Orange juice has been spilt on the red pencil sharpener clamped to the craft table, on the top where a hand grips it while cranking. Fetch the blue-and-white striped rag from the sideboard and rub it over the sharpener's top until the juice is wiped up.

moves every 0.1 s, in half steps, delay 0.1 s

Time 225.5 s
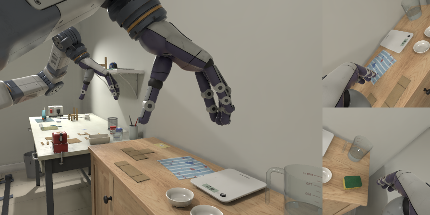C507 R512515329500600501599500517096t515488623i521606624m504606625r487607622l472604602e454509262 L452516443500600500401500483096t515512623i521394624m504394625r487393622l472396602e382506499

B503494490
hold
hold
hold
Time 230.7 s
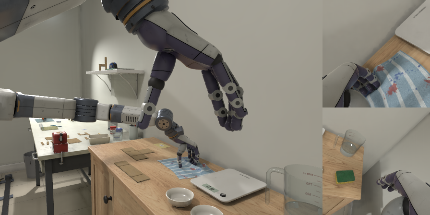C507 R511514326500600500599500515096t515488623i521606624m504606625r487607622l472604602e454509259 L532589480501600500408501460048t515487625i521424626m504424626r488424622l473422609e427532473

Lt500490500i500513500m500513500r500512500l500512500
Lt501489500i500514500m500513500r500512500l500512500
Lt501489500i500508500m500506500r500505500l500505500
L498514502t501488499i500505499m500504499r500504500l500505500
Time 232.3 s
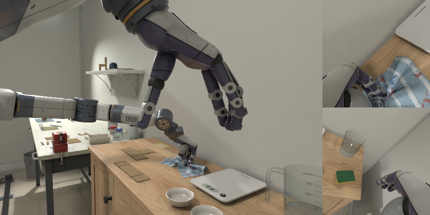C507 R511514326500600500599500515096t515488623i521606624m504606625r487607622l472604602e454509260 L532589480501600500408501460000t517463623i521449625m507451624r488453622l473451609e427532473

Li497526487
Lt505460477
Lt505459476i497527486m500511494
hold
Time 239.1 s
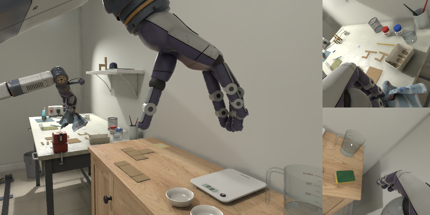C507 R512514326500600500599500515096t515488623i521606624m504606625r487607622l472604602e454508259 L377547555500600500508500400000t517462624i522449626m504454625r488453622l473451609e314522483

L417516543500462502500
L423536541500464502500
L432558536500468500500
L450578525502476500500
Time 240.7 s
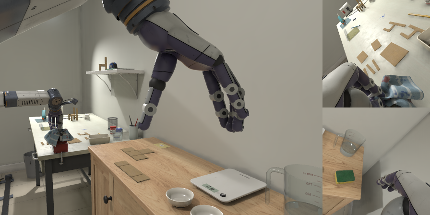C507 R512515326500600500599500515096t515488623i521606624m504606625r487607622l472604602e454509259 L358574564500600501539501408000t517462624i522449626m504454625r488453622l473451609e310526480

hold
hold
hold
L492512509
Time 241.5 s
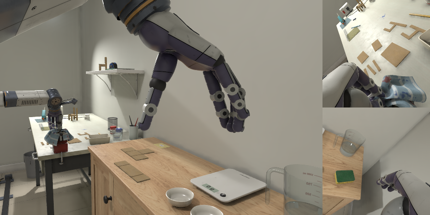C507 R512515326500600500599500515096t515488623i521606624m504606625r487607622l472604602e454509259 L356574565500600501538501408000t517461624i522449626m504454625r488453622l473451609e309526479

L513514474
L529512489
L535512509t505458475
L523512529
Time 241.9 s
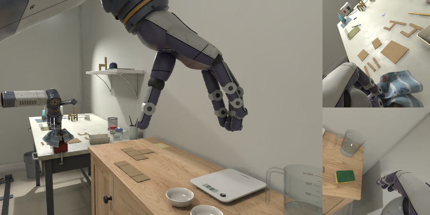C507 R512514326500600500599500515096t515488623i521606624m504606625r487607622l472604602e454509260 L359574562500600501539501408000t517461624i522449626m504454625r488453622l473451609e310525480

L503512537
L480512531e507508505
L465512514
L463512491
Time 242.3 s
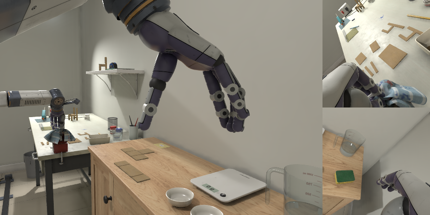C507 R512515326500600500599500515096t515488623i521606624m504606625r487607622l472604602e454509259 L358574567501600500538500408000t517461624i522449626m504454625r488453622l473451609e312526481

L473512472
L496512467
L518512471
L532512490
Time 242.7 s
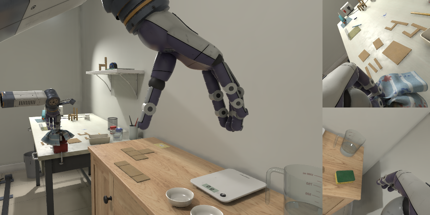C507 R512514326500600500599500515096t515488623i521606624m504606625r487607622l472604602e454509260 L356574562500600501539501408000t517461624i522449626m504454625r488453622l473451609e308526478

L537512509
L523512529
L503512537
L480512531
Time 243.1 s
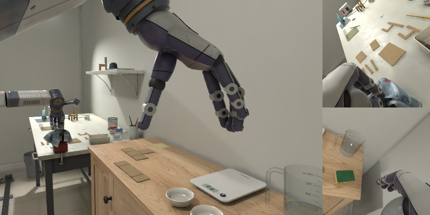C507 R512515326500600500599500515096t515488623i521606624m504606625r487607622l472604602e454509259 L361574565500600500539500408000t517461624i522449626m504454625r488453622l473451609e312525482

L464512516
L463512491
L473512472e474508477
L496512465e481510482
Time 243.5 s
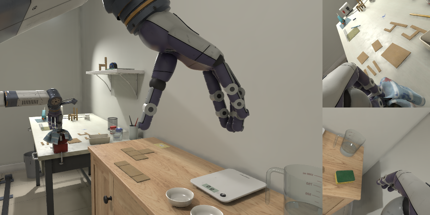C507 R512514326500600500599500515096t515488623i521606624m504606625r487607622l472604602e454508259 L355574565501600501539500408000t517461624i522449626m504454625r488453622l473451609e309526479

L518512471
L532512490
L537512511
L523512529
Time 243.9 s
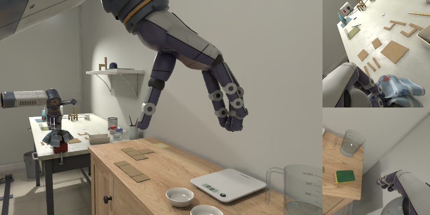C507 R512514326500600500599500515096t515488623i521606624m504606625r487607622l472604602e454508259 L359574562500600501539501408000t517461624i522449626m504454625r488453622l473451609e310526480

L503512537
L480512531
L464512516
L463512491
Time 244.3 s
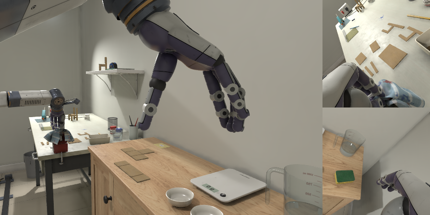C507 R512515326500600500599500515096t515488623i521606624m504606625r487607622l472604602e454508259 L358574567501600500538500408000t517461624i522449626m504454625r488453622l473451609e312526481

L475512473
L496512465
L518512471
L532512490
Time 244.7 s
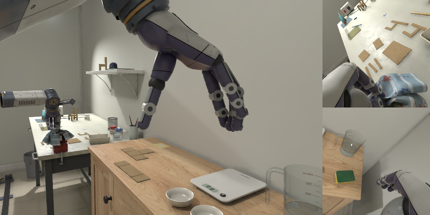C507 R512514326500600500599500515096t515488623i521606624m504606625r487607622l472604602e454508259 L356574562500600501539501408000t517461624i522449626m504454625r488453622l473451609e308526478

L537512511
L523512529
L506512536e523508519
L483512525
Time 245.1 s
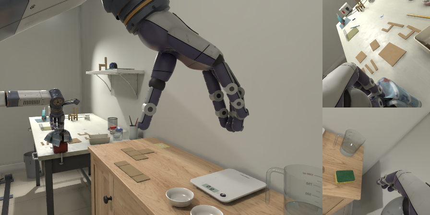C507 R512515326500600500599500515096t515488623i521606624m504606625r487607622l472604602e454508259 L361574565500600500539500408000t517461624i522449626m504454625r488453622l473451609e312526482

L472512509
L479512494
L493512484
L500512488
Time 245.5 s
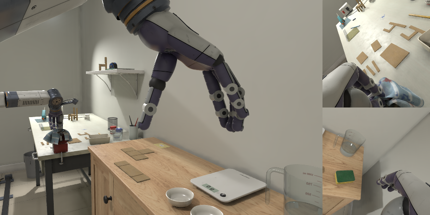C507 R512514326500600500599500515096t515488623i521606624m504606625r487607622l472604602e454508259 L358574565501600501539501408000t517461624i522449626m504454625r488453622l473451609e310526480

hold
L500512498
hold
hold
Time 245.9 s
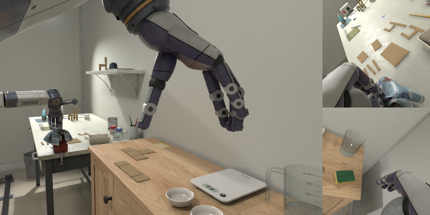C507 R512514326500600500599500515096t515488623i521606624m504606625r487607622l472604602e454508259 L358574565500600501539501408000t517461624i522449626m504454625r488453622l473451609e310526480

hold
hold
hold
hold
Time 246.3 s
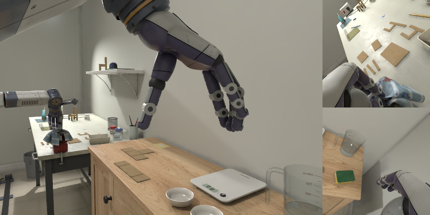C507 R512514326500600500599500515096t515488623i521606624m504606625r487607622l472604602e454508259 L358574565500600501539501408000t517461624i522449626m504454625r488453622l473451609e310526480

hold
hold
hold
L500488498
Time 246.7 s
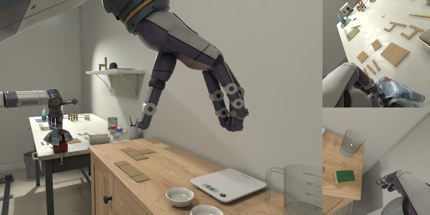C507 R512514326500600500599500515096t515488623i521606624m504606625r487607622l472604602e454508259 L358574565500600501539501408000t517461624i522449626m504454625r488453622l473451609e310526480

L500462498
L502426500
L502402498
L514392492500504500500e514484513
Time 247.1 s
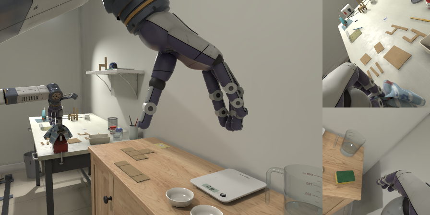C507 R512514326500600500599500515096t515488623i521606624m504606625r487607622l472604602e454508259 L358559564500600500539500408000t517461624i522449626m504454625r488453622l473451609e310523480

L529394485500508500500
L558416474500516500500
L580444462500520502500
L600472454500524502500
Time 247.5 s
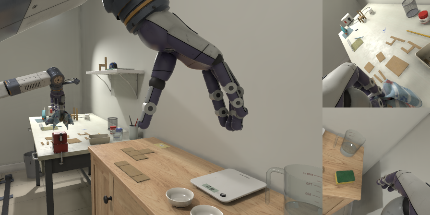C507 R512514326500600500599500515096t515488623i521606624m504606625r487607622l472604602e454508259 L368545560500600500530500405000t517461624i522449626m504454625r488453622l473451609e314520484

L607492449500528500500
L609504449498528500500
L607508449498528500500e538502525
L610508447500528500500e543502529
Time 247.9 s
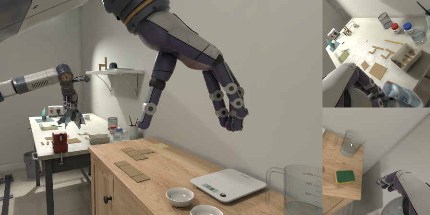C507 R512514326500600500599500515096t515488623i521606624m504606625r487607622l472604602e454508259 L390544549500600500511500401000t517461624i522449626m504454625r488453622l473451609e321520488

L610508447500528498500e548502527
L610506447500528500500e552498526
L607506449498528500500e558498527
L609508449498528500500
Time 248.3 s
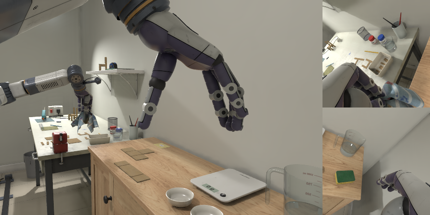C507 R512514326500600500599500515096t515488623i521606624m504606625r487607622l472604602e454509260 L412545539499600500492500400000t517461624i522449626m504454625r488453622l473451609e332520494

L609508449500528498500
L610508447500528500500
L608506447500528500500
L607506449500528500500
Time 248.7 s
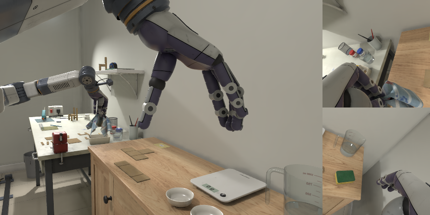C507 R512514326500600500599500515096t515488623i521606624m504606625r487607622l472604602e454508259 L434547528499600500473500404000t517461624i522449626m504454625r488453622l473451609e346519498

L607506449500528498500
L610506447500528498500
L609508449500528500500
L609508449500528500500
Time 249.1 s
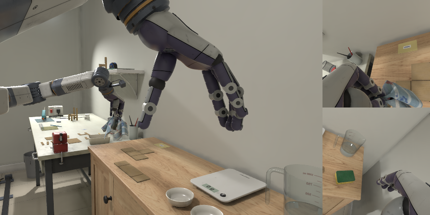C507 R512514326500600500599500515096t515488623i521606624m504606625r487607622l472604602e454508260 L456548518500600500454500411000t517461624i522448626m504454625r488453622l473451609e363519501

Re500500500 L607506449500528500500e586496496
L608506447500528498500
L607504449500528498500
L607508449500528498500
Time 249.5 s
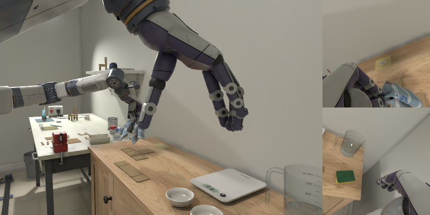C507 R512514326500600500599500515096t515488623i521606624m504606625r487607622l472604602e454508260 L477550508500600500438500422000t517461624i522448626m504454625r488453622l473451609e381519499

L609508449500528498500
L610508447500528500500
L608506447500528500500e590498464
L608506447500528498500e587496459
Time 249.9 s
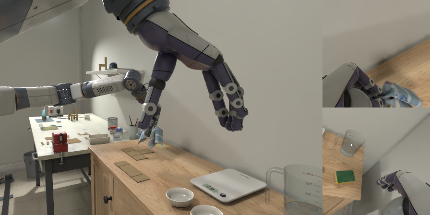C507 R512514326500600500599500515096t515488623i521606624m504606625r487607622l472604602e454508259 L500551497499600500424499435000t517461624i522448626m504454625r488453622l473451609e400519493

L607508449500528498500e586498453
L605518451500526498500e585504447
L601530452500526498500e582510440
L589554458500522498500e572518444
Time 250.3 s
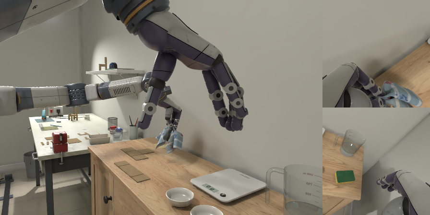C507 R512514326500600500599500515096t515488623i521606624m504606625r487607622l472604602e454508259 L521555487499600500413500451000t518461624i522448626m504454625r488453622l473451609e418519483

L571574467500518498500
L549594479500512498500
L529600487500508498500
L513594496
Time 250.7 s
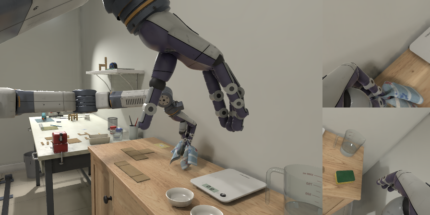C507 R512514326500600500599500515096t515488623i521606624m504606625r487607622l472604602e454509260 L532572482500600500408500460000t518460624i522448626m504454625r488453622l473451609e427526474

L504582501
L500566502
L500550500500500500500
L500526500
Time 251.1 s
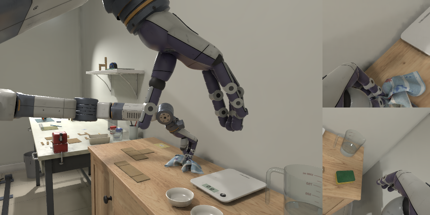C507 R512514326500600500599500515096t515488623i521606624m504606625r487607622l472604602e454509260 L533586482500600500408500460000t518460624i522448626m504454625r488453622l473451609e427533472

L500510500
hold
hold
hold
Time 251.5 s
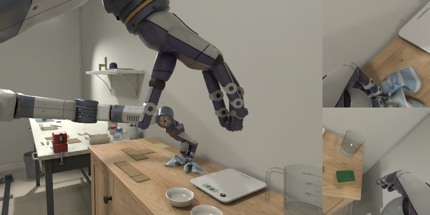C507 R512514326500600500599500515096t515488623i521606624m504606625r487607622l472604602e454509260 L533587482500600500408500460000t518460624i522448626m504454625r488453622l473451609e427534472

Lt503463479i496525487m501508495r500498500l499498500
Lt500482491i498509495m500495499r499492500l498491501
Lt498507500i499489500m500481501r499482501l498483501
Lt498517501i499483500m500479502r499482500l500482500
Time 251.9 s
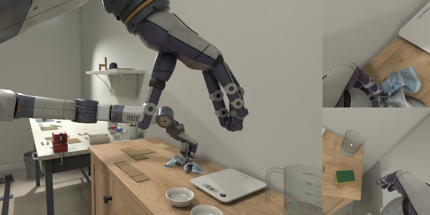C507 R512514326500600500599500515096t515488623i521606624m504606625r487607622l472604602e454509260 L533587482500600500408500460000t517459622i521445626m503448624r487445622l471443610e427534472

Lt498521502i499482499m501482501r501489499l501488499
Lt499514501i500489499m501490500r501492499l501493499
Lt499504500i500497499l501495499
Li500501500m500498500l501497500
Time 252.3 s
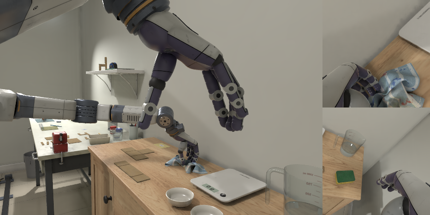C507 R512514326500600500599500515096t515488623i521606624m504606625r487607622l472604602e454509260 L533587482500600500408500460033t515478624i521429625m504430625r488431621l472429609e427534472

L500488500t500502500i500498500m500497500r500496500l501495500
L500468500i500498500e497478506
L500446500t500507500i500493500m500493500r500492500l500493500
L498428500r500494500
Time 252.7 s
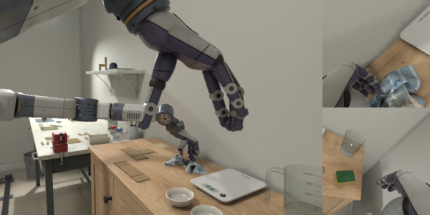C507 R512514326500600500599500515096t515488623i521606624m504606625r487607622l472604602e454508259 L533581482500600500408500460039t515480624i521426625m504426625r488426621l473423609e427530473

L493418497t500509500i500491500m500491500r500491500l500492500
L485414493l500494500
L468416486t500509500i500492500m500492500r500492500l500492500
L447422478
